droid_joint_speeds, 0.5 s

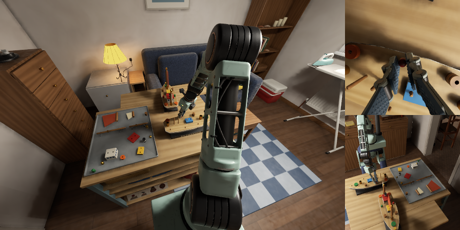R joints 24 34 7 106 16 30 -61, 559 -111 935, 25 14 -96, 49 -87 1, 15. Torso joints 394. Base. Head -16 45. Camera -2 113 1533, 68 -19 -71, -27 -96 0

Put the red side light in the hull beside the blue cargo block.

[0.00, 0.01, 0.00, 0.00, 0.00, -0.01, 0.00, 1.00, 0.000, 0.000, 0.000, 0.000, 0.00, 0.00]
